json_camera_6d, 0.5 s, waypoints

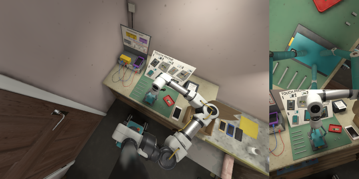R 177 66 939, 0 36 93, -49 81 -32, 39, tips 0 -28 189, 22 12 189, -21 13 189. Camera 1756, 0 -36 -93
{"arm": {"position": [0.177, 0.066, 0.939], "rotation": [0.870, 0.458, -0.182, -0.493, 0.811, -0.316], "gripper": 0.039, "thumb": [0.000, -0.028, 0.189], "index": [0.022, 0.012, 0.189], "middle": [-0.021, 0.013, 0.189]}}

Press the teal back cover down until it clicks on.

{"arm": {"position": [0.177, 0.071, 0.954], "rotation": [0.865, 0.465, -0.187, -0.501, 0.808, -0.309], "gripper": 0.064, "thumb": [0.000, -0.038, 0.189], "index": [0.033, 0.019, 0.190], "middle": [-0.034, 0.019, 0.189]}}
